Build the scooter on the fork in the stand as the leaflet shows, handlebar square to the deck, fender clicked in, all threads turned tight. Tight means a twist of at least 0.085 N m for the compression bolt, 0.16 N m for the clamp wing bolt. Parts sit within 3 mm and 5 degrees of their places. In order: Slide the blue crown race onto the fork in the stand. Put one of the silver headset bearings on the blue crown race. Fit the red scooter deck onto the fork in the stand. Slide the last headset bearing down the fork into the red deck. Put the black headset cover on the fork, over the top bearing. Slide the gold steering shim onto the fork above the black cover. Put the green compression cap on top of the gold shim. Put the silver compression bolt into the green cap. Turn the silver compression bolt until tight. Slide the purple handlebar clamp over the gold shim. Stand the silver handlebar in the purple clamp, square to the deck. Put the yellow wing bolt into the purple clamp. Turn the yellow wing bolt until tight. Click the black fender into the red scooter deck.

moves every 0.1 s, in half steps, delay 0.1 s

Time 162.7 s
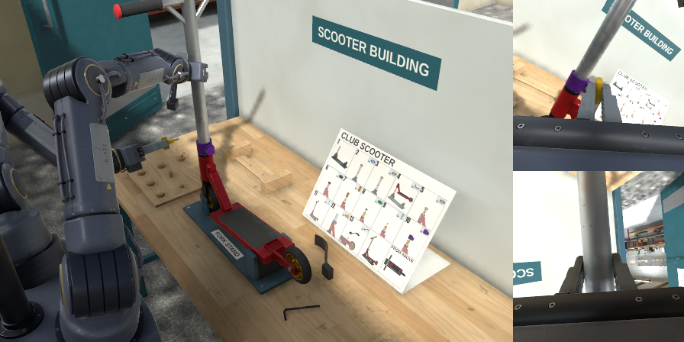C533 R458636583521546586403500524035e421591459 L434674557583500555549455426008e326626542

R501472496
R501468496
R498472496
R498480496
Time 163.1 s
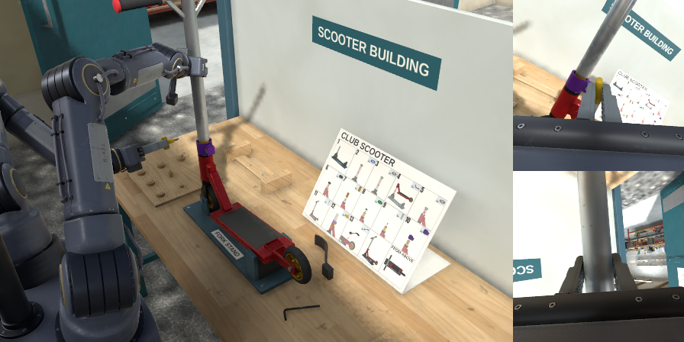C533 R458632583521546586403500524035e420591459 L433674557583500555549455426008e326626542

R498492496
R500500497500500500535
hold
hold
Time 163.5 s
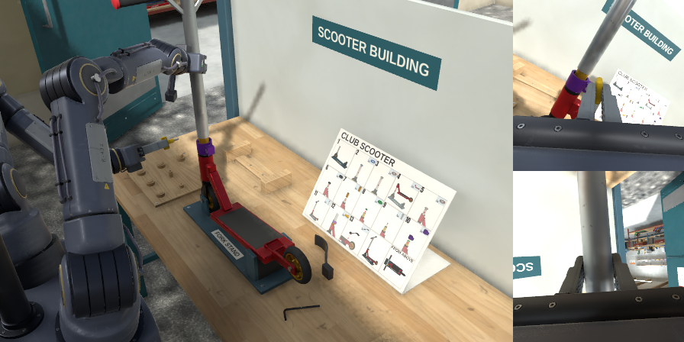C533 R458631583521546586403500524035e420591459 L434674557583500555549455426008e326626542

hold
hold
hold
hold
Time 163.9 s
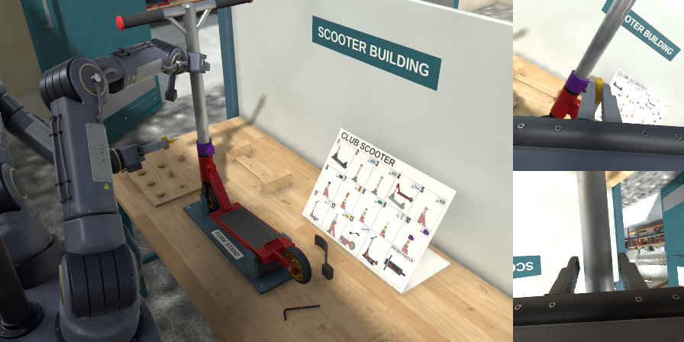C533 R458630583521545587403500524059e420591459 L433674557583500555549455426008e326626542

hold
R501500496
hold
hold
hold
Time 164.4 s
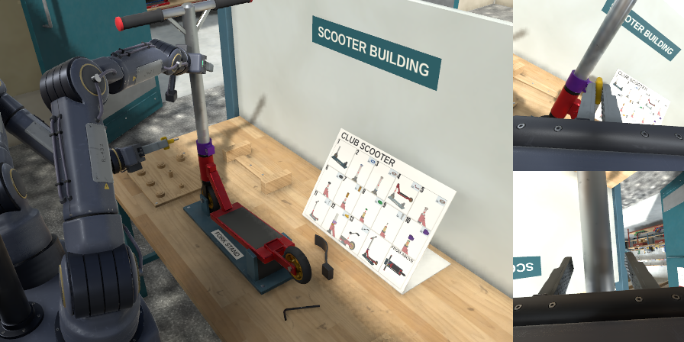C533 R458631583521546586403500524070e420591459 L433674557583500555549455426008e326626542

R497492486 L507510498e497526509
R494486472 L516526501e493560516
R489476454 L530546506e499600521
R487468435 L541560512e516604524
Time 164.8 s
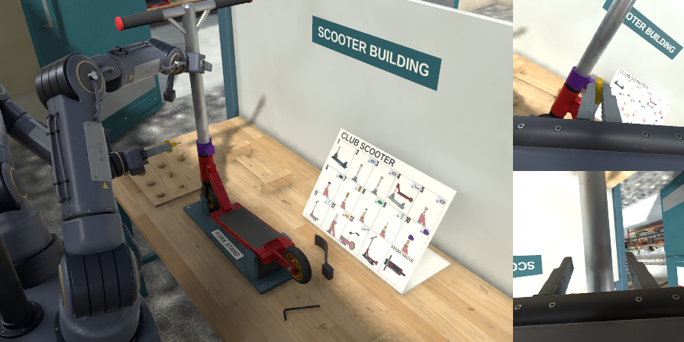C533 R457629579521546586403500524070e419588457 L436679557583500556549455426008e326631544

R490470421499500504500 L547556517
R497482414496500510500 L544542520
R508504408489500517500 L534524516500498500500
R518522401485500524500 L521512509
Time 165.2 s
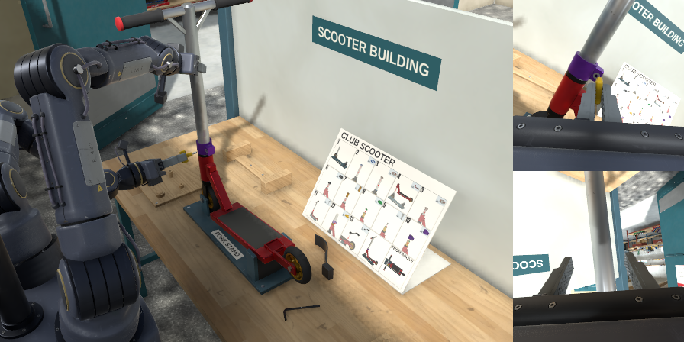C533 R455624563519548586403496524070e419579442 L445689562583500555549455426008e331649548

R523534398484500529500 L510502504
R526538398484498531500
R526538398484500531500
R524536396481500532484e548484441
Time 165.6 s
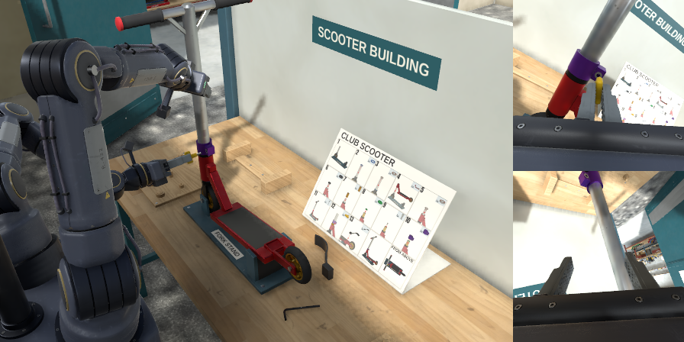C533 R460632542507560580406478524070e430571427 L447691563583500556550454426008e334651549

R524536396481500532500e541488445
R525536399482500530500e544492448
R526536398484500531500e544496448
R524536396484500531500e539500454
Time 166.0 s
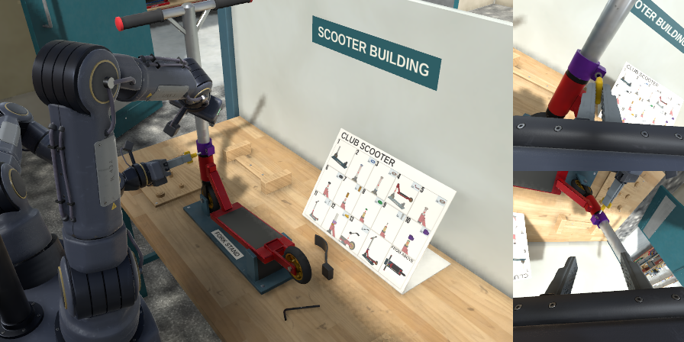C533 R465640521492570571413461528054e440568414 L447690563583500556550454426008e334651549

R526536395481500532500
R525534399482498530500
R523534398482498530500
R524534396481500532500
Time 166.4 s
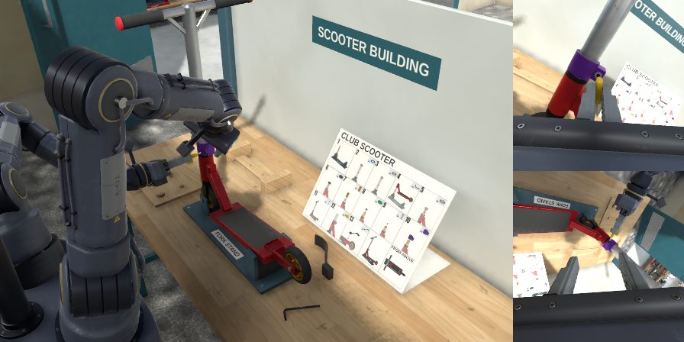C533 R470648499475574563423445533054e448568404 L447690563583500556550454426008e334651549

R524534396481500532500
R525534399482500530500
R523532400484500529500
R520530406484500529500
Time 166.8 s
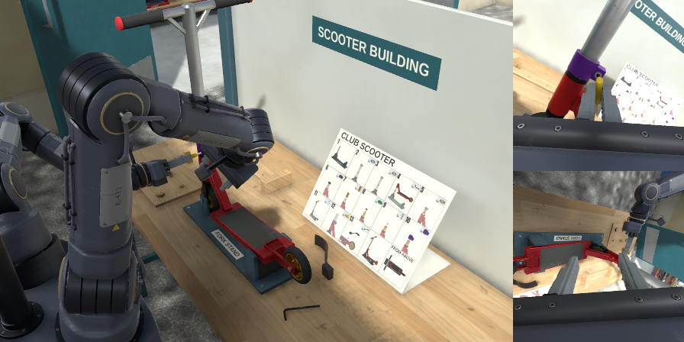C533 R475655478458573553437434541054e453569399 L447690563583500556550454426008e334651549

R515522429488500521500
R512514456490498513500e508504530
R505506477494498506500e503502523
hold
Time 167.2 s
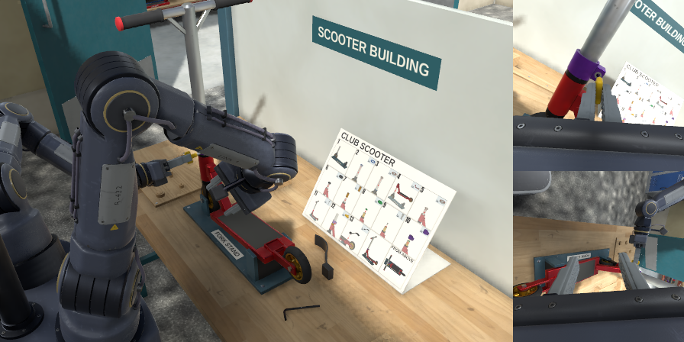C533 R478659465447570547447429546054e456570403 L447690563583500556550454426008e334651549

hold
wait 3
R500500500 L497500500
R500502500
hold
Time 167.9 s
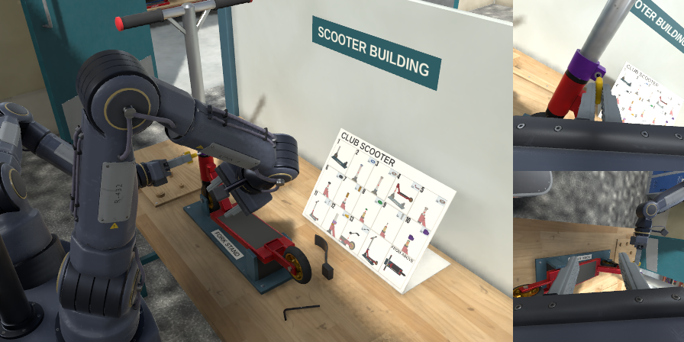C533 R478659465447571547447429547054e456570404 L447691563583500556550455426008e334651549

hold
R499498499
hold
L503498500
L507496501
L511496505500502500500
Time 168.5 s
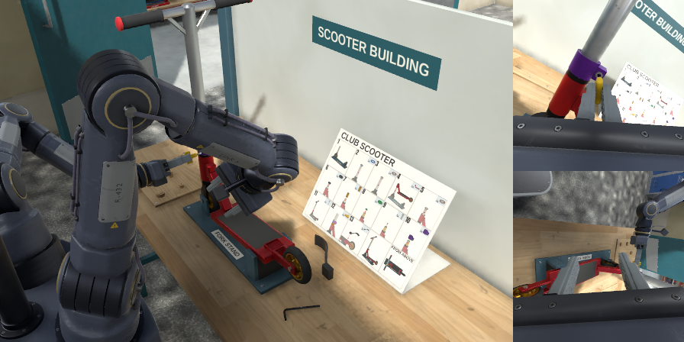C533 R478659465447571547447429547054e456570404 L447691563583500556550455426008e334651549

L514498508e501508501
L514498508e500520500
L514498508499500501500e500518500
L514498508
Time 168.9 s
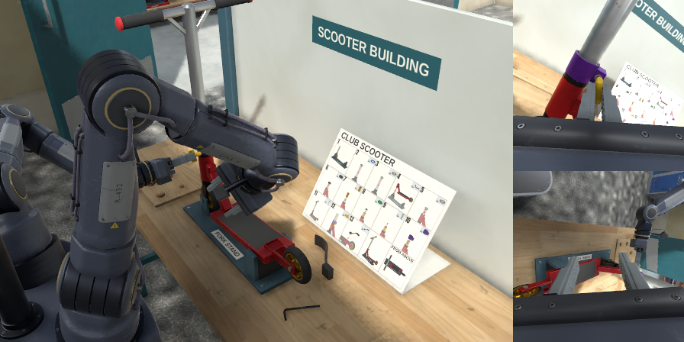C533 R478659465447571547447429547054e456570404 L450691565583500555549454426008e335653550

L513498507
L510498504
L507498501
hold
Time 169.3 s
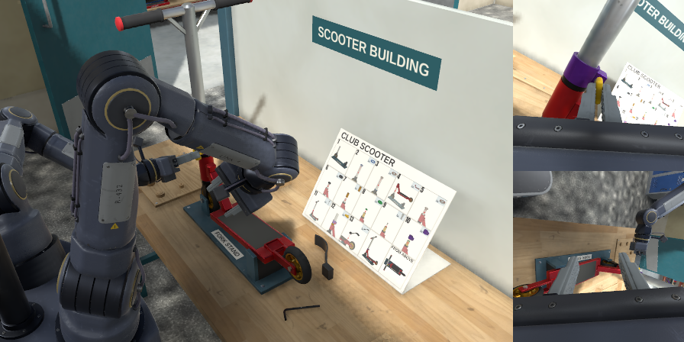C533 R478659465447571547447429547054e456570404 L453690567583501555550454426008e336654550

L500498500
hold
hold
L500498500537500525500
L500498500573500548500
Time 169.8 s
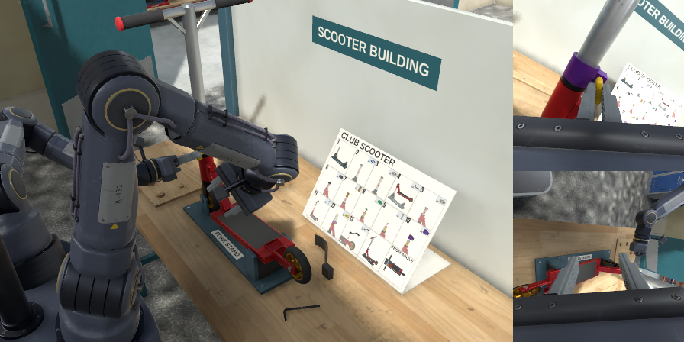C533 R478659465447571547447429547054e456570404 L453691567583501555550457425008e337654550

L501498499589500557500
L501498499590500559500e557426504
L501498499589500560500
L500496500591500562500
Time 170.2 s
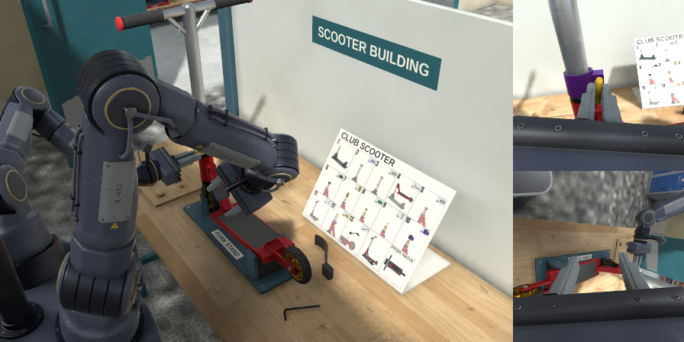C533 R478659465447571547447429547054e456570404 L454691567583500556553532421008e346641551

L499498499588502559500
L499498499589502560500
L500498500588500559500
L501498499588500559500
